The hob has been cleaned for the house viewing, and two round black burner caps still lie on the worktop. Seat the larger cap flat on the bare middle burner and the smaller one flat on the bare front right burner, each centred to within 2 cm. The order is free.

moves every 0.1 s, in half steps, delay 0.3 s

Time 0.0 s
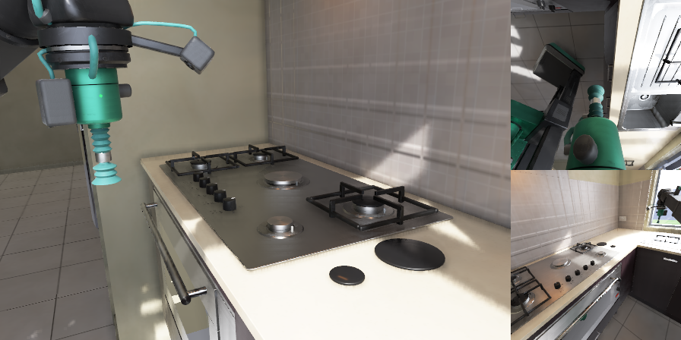C515 R468523331500600499558500418040e447483344

hold
R510506509495498493500
R526514525491494482500
R545524541487490475500
R559532553485488471500
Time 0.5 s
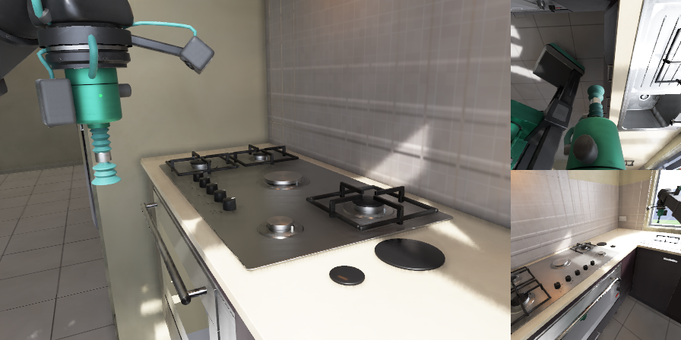C515 R468523332501600499558499419040e447483344

R569536560485486469500
R572538565487486469500
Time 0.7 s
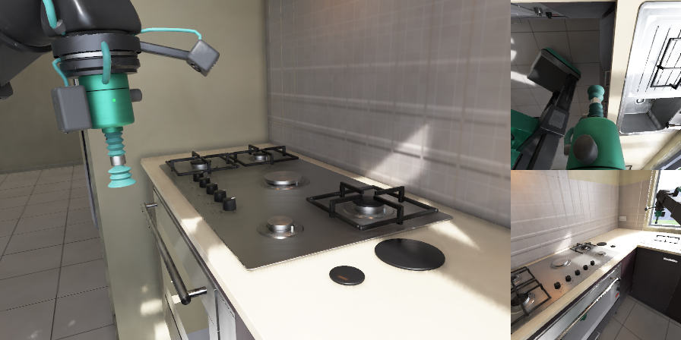C515 R472525335508600495560491420040e447484347

R573542567486486467500
R575542567487486464500
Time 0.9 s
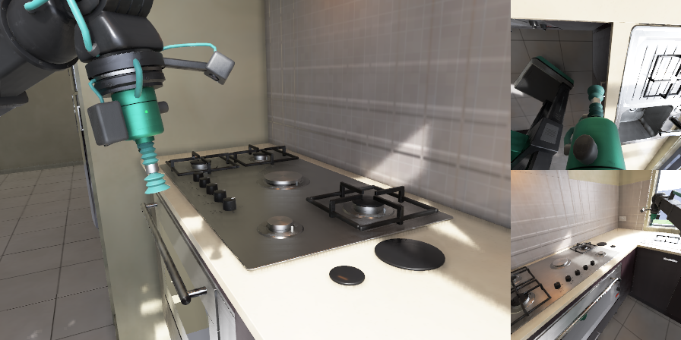C515 R479529341519598490562480424040e447488354

R572542565488486466500
R572544565491486469500
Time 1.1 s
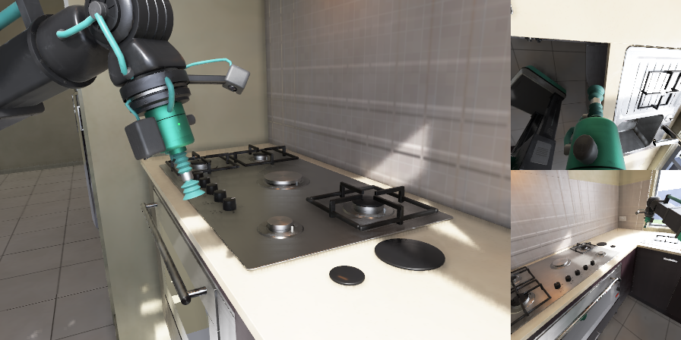C515 R489534350534593486563466430040e450496366

R572548565493488475500
R572548563496488482500
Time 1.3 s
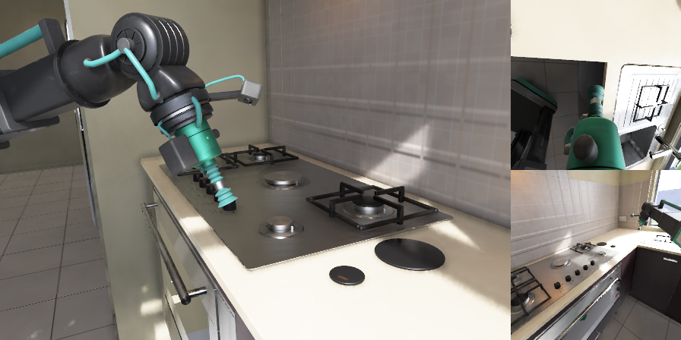C515 R494538355544589484562458434040e450499369

R570550564499488496500
R569550562503488509500
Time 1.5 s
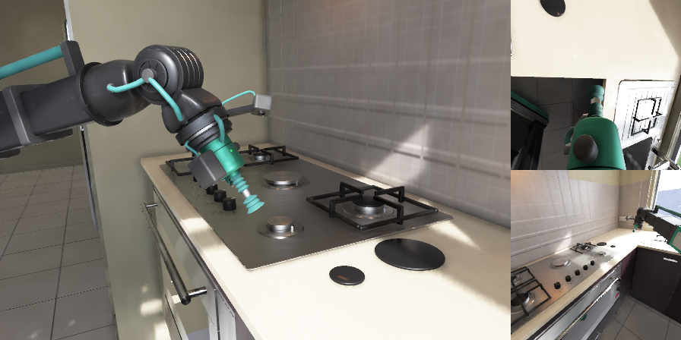C515 R504544364555582483560448439040e454509379

R569554560506490521500
R569558560506490530500
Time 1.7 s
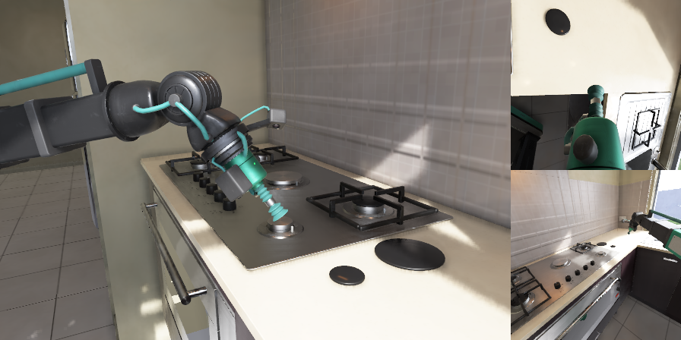C515 R510548369558580485560445442040e456512381

R561562557506490534500
R554560551506492534500
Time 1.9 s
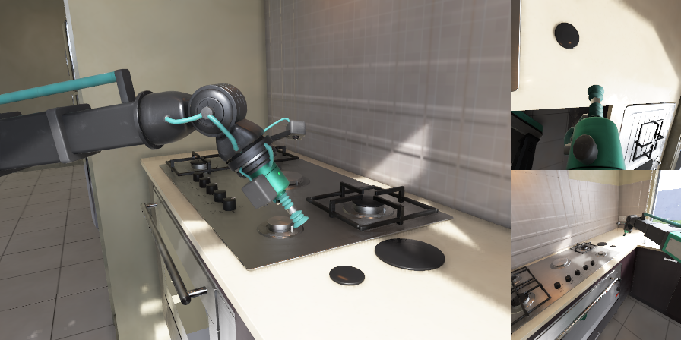C515 R518554375554583488565449444040e464516386

R543554538505494532500
R532546529505496530500
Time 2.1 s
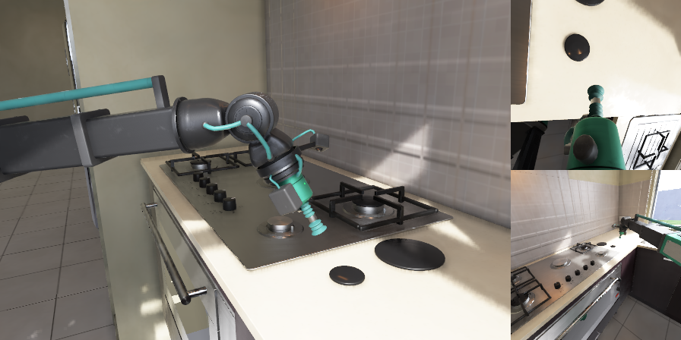C515 R526562384542591493575461446040e482520391

R519530517504498522500
R506514506502498512500
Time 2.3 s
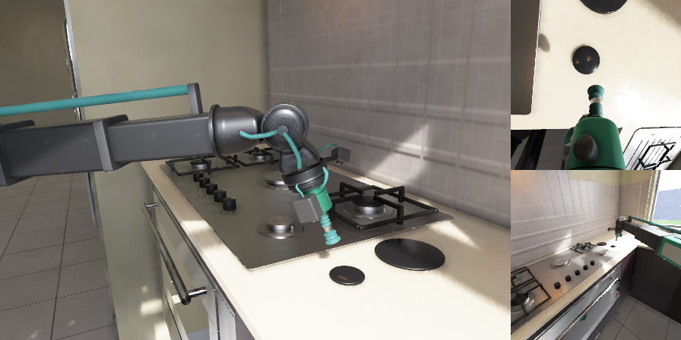C515 R530567387533594495579469446040e487522393

hold
R498498501
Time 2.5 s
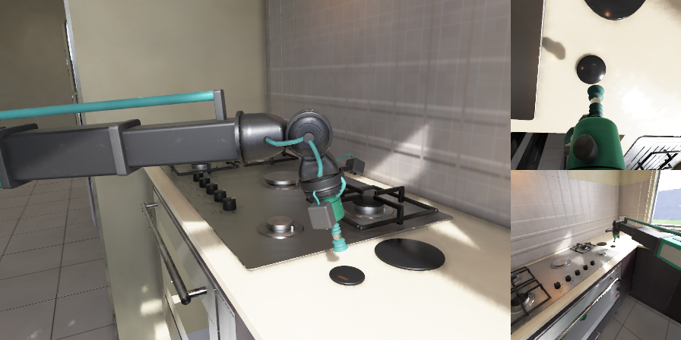C515 R533571390523597496582478447040e496525394

hold
R505510502502500506500
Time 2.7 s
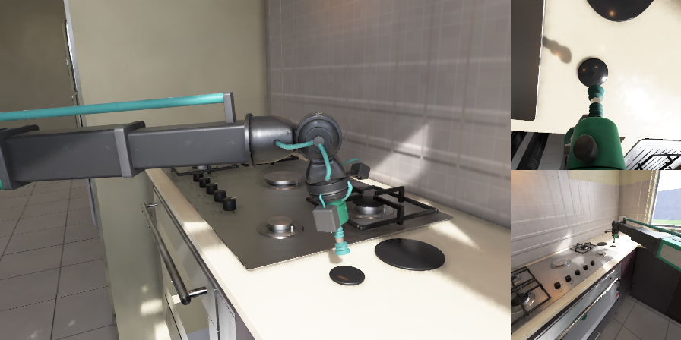C515 R534572390520598497583481448040e499526395

R511526507502500516500
R513536508502500525500
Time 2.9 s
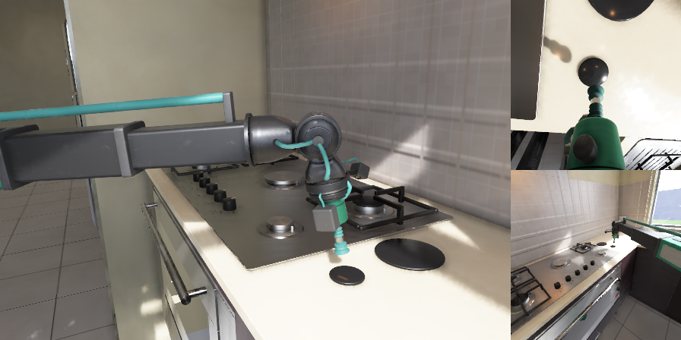C515 R534572390520598497583481448040e499526395

R511538507503500526500
R505534502503498520500
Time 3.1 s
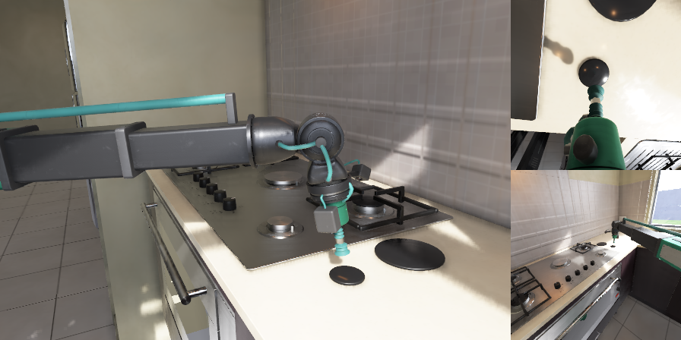C515 R534574390517598498584484447040e500527395

R503528501502498510460
R500520500501500504500
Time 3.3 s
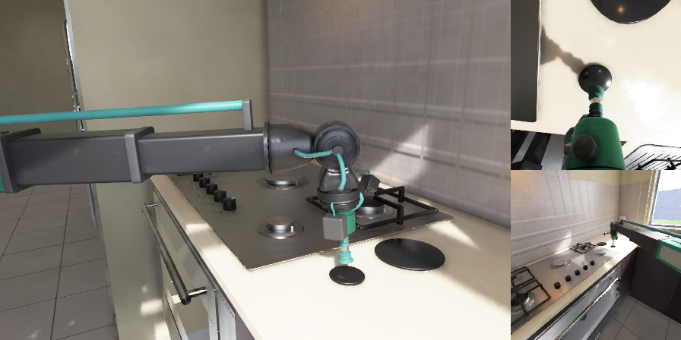C515 R536578391508600499585493447040e506529395

R500514500
R500510500
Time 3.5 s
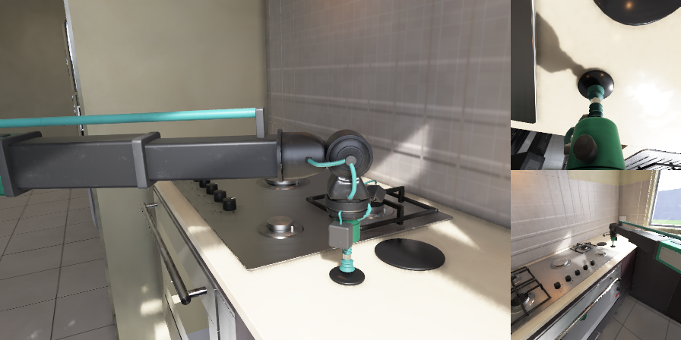C515 R536581391501600500585499448040e510533395

hold
hold
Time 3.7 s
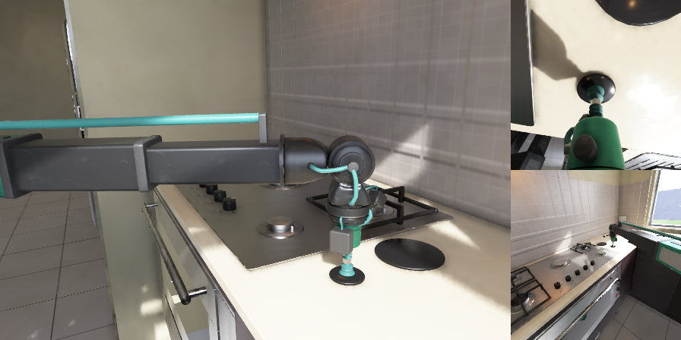C515 R536583391500600500585500448040e511535394

R500504500
hold
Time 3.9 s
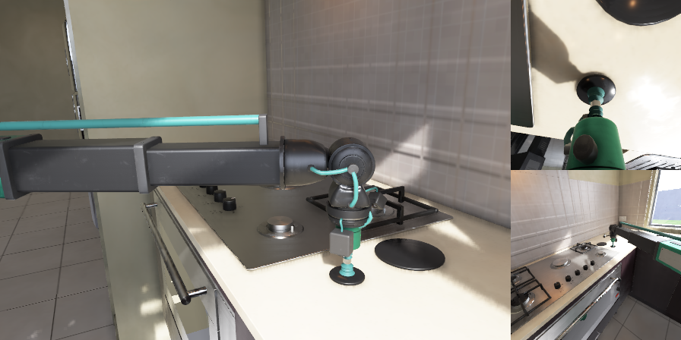C515 R536584391500600500585500448000e511535394

hold
R498488501
R499470503
R495446510
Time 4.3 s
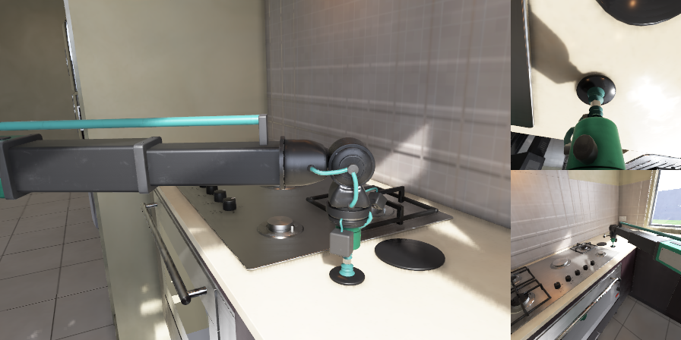C515 R536584391500600500585500448000e511536394

R490430519500498500500
R479428537498494501500
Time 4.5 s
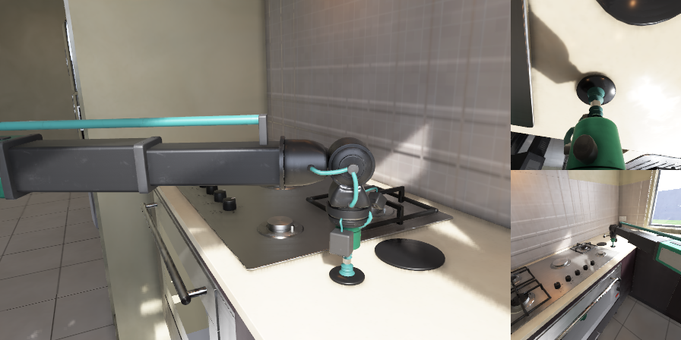C515 R536582392500600500585500448000e511533395

R472432557500492500500
R463450573500492500500
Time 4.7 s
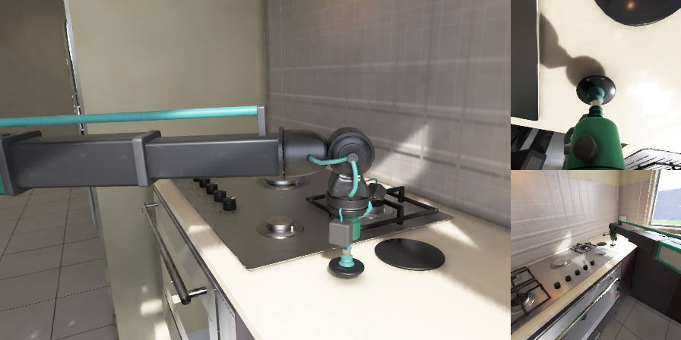C515 R536578392500600500585500448000e511530395

R457466581500490500500
R454484585500488500500
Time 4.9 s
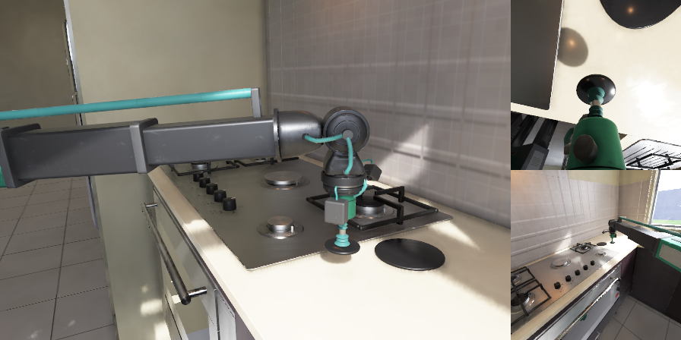C515 R534570396500600500586500449000e509523399

R452494592501486502500
R453500589501488502500
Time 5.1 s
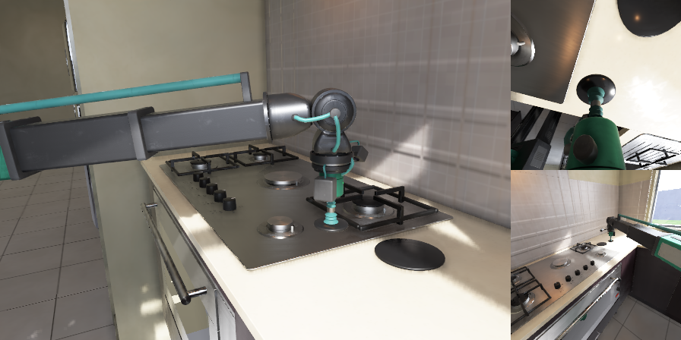C515 R529563406500600500588499453000e503517409

R455502588500488500500
R459508581502488499500
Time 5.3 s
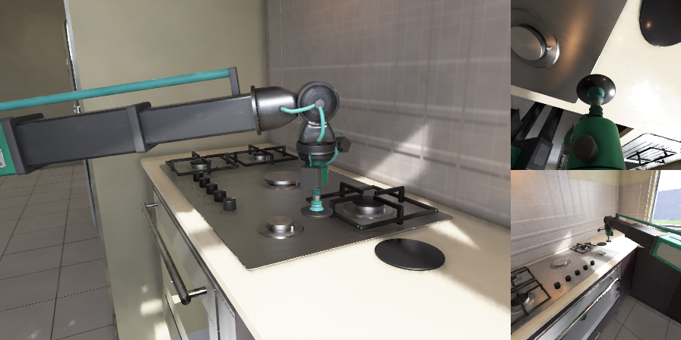C515 R525562413500600500590499456000e500516414

R462514571502488499500
R472522553500492500500
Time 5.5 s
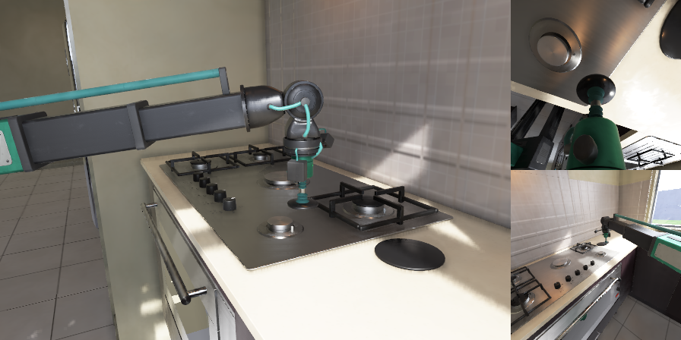C515 R520562423500600500592500460000e495516422

R482526534500496500500
R493518515
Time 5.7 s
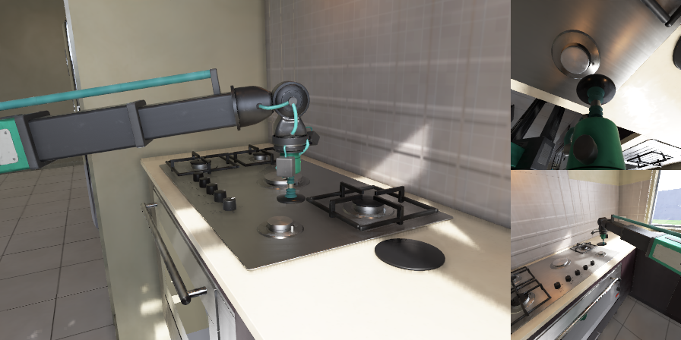C515 R516563432500600500594500465000e491517430

hold
R500500500
